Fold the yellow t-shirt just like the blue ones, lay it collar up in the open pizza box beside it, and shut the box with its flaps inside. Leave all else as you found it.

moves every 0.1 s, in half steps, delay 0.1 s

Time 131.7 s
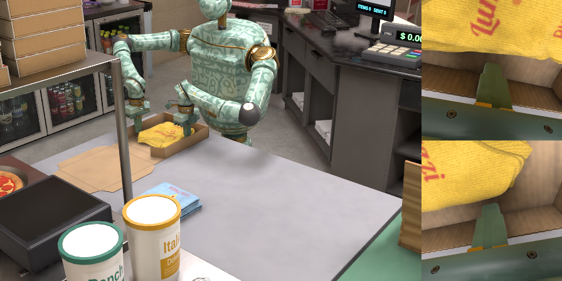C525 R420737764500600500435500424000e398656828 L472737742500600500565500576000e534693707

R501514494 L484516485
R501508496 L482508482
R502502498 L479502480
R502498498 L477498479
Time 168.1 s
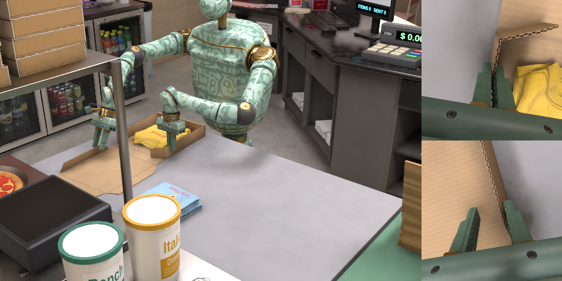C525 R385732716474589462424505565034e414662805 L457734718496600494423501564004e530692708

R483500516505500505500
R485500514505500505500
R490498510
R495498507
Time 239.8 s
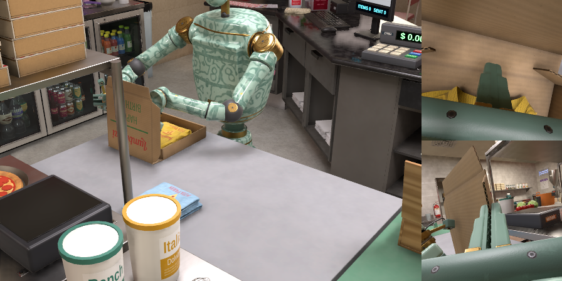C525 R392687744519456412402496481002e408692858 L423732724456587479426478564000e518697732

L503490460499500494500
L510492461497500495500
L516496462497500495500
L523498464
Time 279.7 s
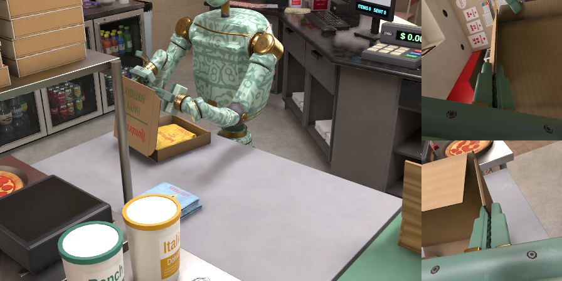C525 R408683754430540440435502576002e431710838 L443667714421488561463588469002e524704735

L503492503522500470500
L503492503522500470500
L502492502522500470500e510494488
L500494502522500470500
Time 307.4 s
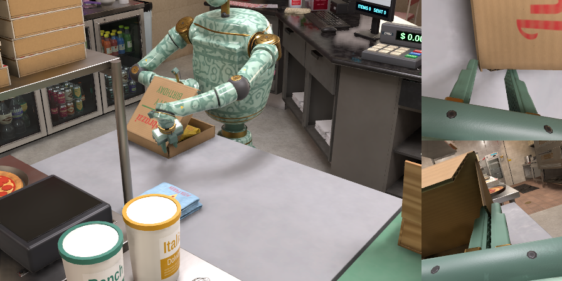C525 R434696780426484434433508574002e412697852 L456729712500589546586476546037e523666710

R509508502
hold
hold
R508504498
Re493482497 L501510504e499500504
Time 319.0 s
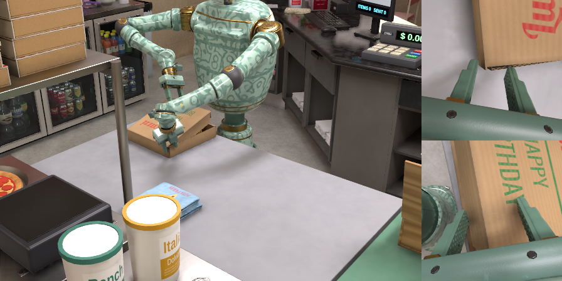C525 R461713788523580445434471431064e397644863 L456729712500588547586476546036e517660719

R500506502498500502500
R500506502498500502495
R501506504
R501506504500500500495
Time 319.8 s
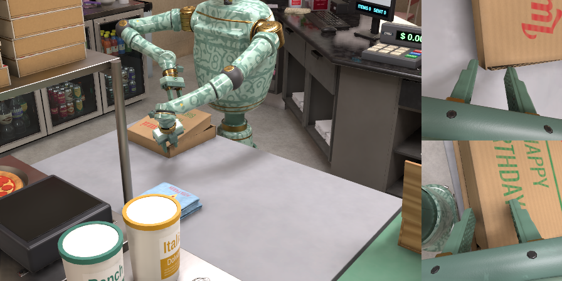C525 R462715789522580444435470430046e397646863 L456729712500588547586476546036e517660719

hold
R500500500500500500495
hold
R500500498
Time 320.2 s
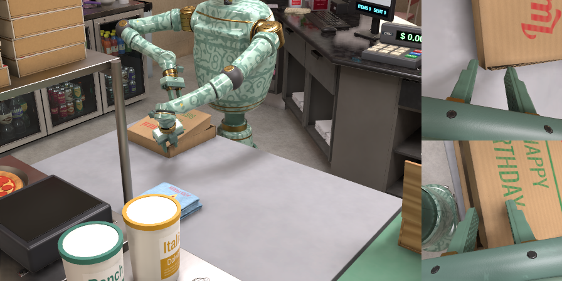C525 R462715789522580444435470430037e397646863 L456729712500588547586476546036e517660719

hold
hold
R500502498498500502500
R500504498
R500508500497500503500
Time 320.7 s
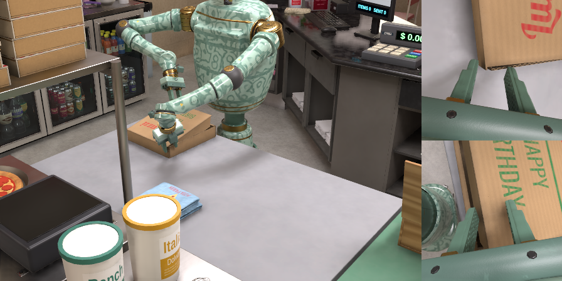C525 R462716789522580444435469431037e397647863 L456729712500588547586476546036e517660719

R500512500495500503500
R502514500495500505500
R502514500495500505500
R502514500495500505500
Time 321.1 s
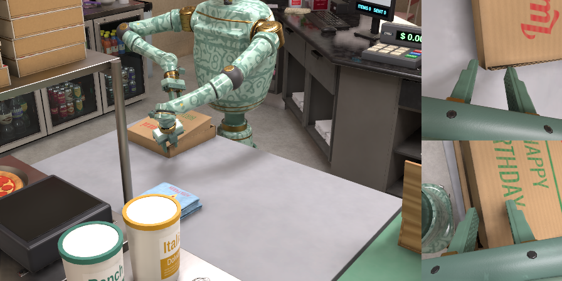C525 R462718790519578441436464432037e398651864 L456729712500588547586476546036e517660719

R500516502495500505505
R503514503
R505510505498500500509
R506508507498500500500
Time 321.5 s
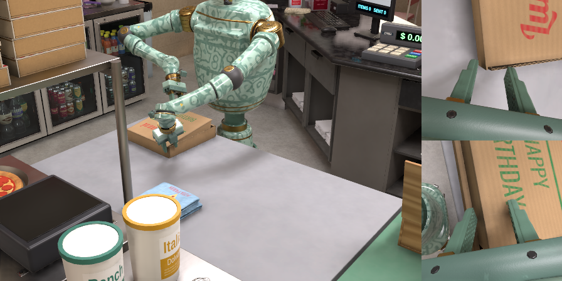C525 R463721790517577439437461433051e399655865 L456729712500588547586476546036e517660719

R506508507498500502508
R508508506
R508506506500500500508
R508508506498500500500
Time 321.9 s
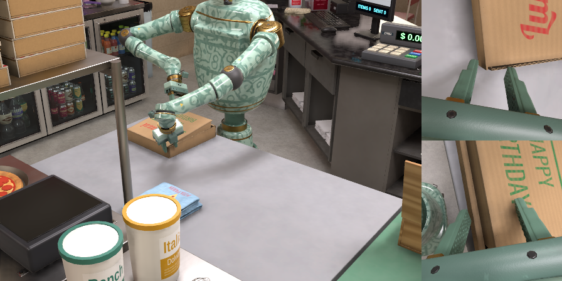C525 R464723792516577438437460433067e400657866 L456729712500588547586476546036e517660719

R506510507e502508500
R503514505497500503500e504510499
R503514503497500505500e505516503
R502514502497500505500e507520505
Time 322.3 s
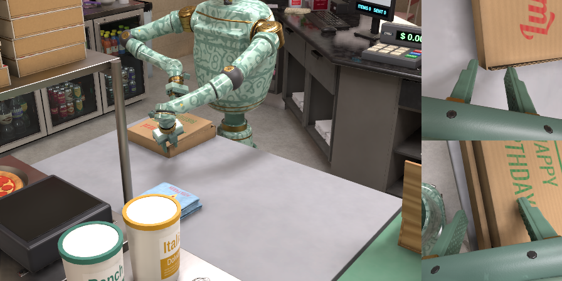C525 R465725793515576436438457434068e400660867 L456729712500588547586476546036e517660719

R502514502497500503500e505516503
R500516500495500503500
R500516500495500505500
R500512500497500505500
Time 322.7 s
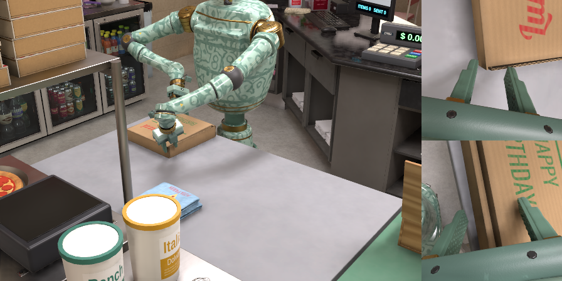C525 R465728793512574433440452436067e402664868 L456729712500588547586476546036e517660719

R500510500497500503500
R500508500
R500506500
hold
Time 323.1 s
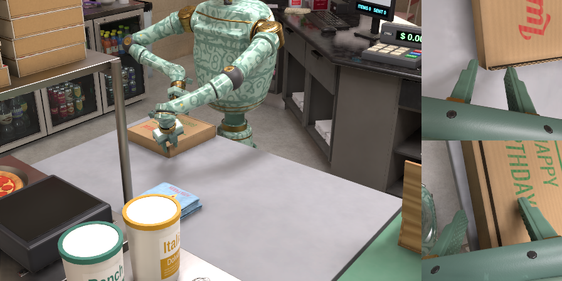C525 R465730792511572432440450437068e402665868 L456729712500588547586476546036e517660719

hold
hold
R498494500504500499500 L500500498
R498484500507500496505 L497492495500500500513
R500468498510500490500 L496474493
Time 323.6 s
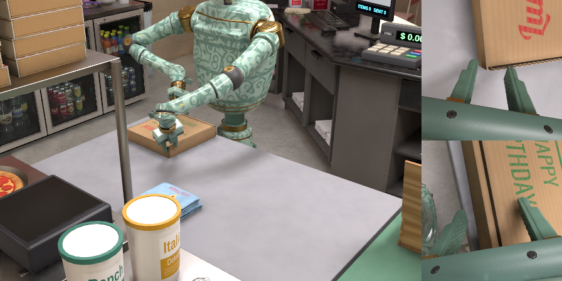C525 R465729793511574433440452436069e402664868 L456729712500588547586475546036e517659719

R500456498513500487508 L501458496498500500522
R491450498515500486500 L509450496
R483450498517500484508 L518450496500500502515
R477452497515500484500 L526452496
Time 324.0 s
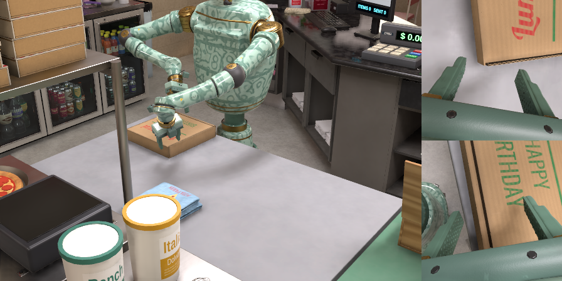C525 R464720792519578441436464432089e398651866 L457720711500589546586476546080e523655714

R473452498515500486507e488414501 L532452497500500500510
R471454498515500486500 L536452494
R469458497513500487504e498430511 L535454490502500500507
R467462499513500487500e501450522 L536458488
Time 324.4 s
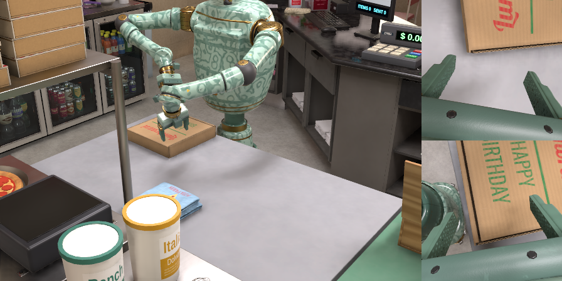C525 R458710792527582450433479429100e396635868 L464710709500589546586477546098e532650708

R465464500514500489504e501460524 L538458485500502500505
R465466500512500489500e503474524 L540460485
R467468501512500489503e503486524 L539462483502500500504
R466470502510500490500 L541464481
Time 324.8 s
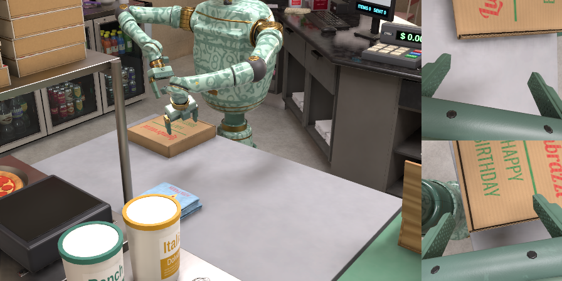C525 R450703791534584457432491427107e397629873 L472701706500589546586477546107e541645704

R466472502510500490500 L538466479
R470474503510500492500 L537468482
R474478502509500494503 L531474485500500500503
R482484500505502495500 L524480488
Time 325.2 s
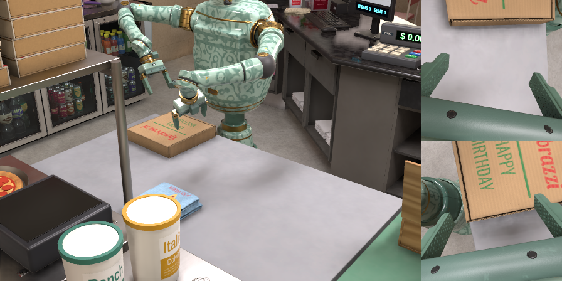C525 R443697792540584464432501427110e398626876 L480694702499589546586476546110e548642702

R490492500 L515488493
R494496501502500498500
L502498500
hold
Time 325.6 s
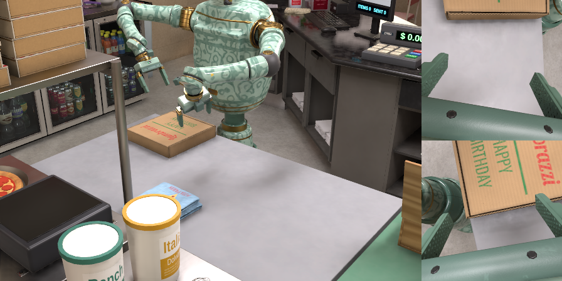C525 R441695792542584465432504427110e398626877 L482692701499589546586477546110e550641702

R502500502
hold
hold
hold
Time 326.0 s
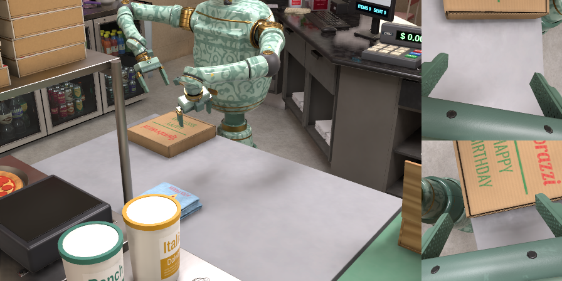C525 R441695792542584465432504427110e398626877 L482692701500589546586476546110e550641702

hold
hold
hold
hold
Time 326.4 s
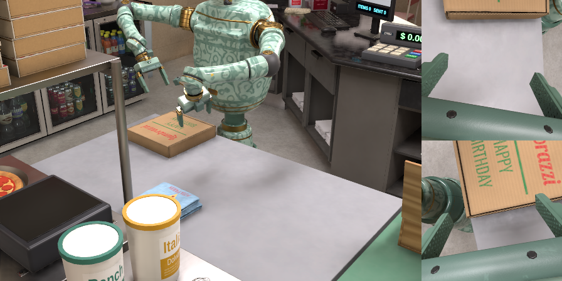C525 R441695792542584465432504427110e398626877 L482692701500589546586476546110e550641702

hold
hold
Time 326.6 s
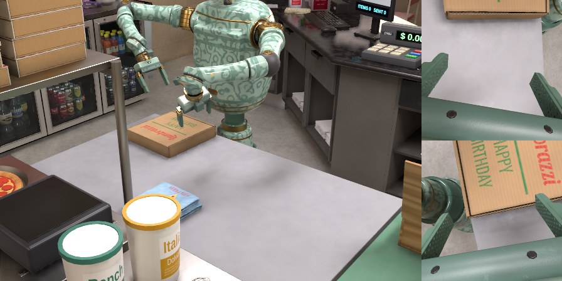C525 R441695792542584465432504427110e398626877 L482692701500589546586476546110e550641702

hold
hold
hold
hold
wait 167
done
